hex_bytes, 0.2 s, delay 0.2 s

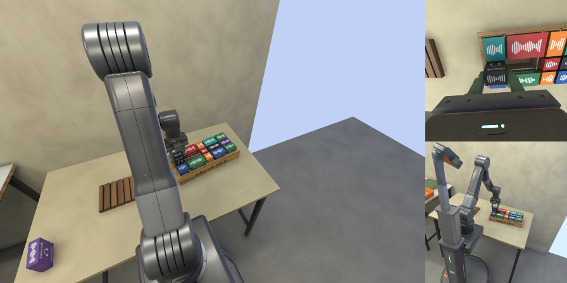R -172 640 556, 0 100 1, 86 -1 52, 49. Base. Camera 769, 0 70 72, 100 0 0

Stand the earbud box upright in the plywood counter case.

800800800800800800921800800800
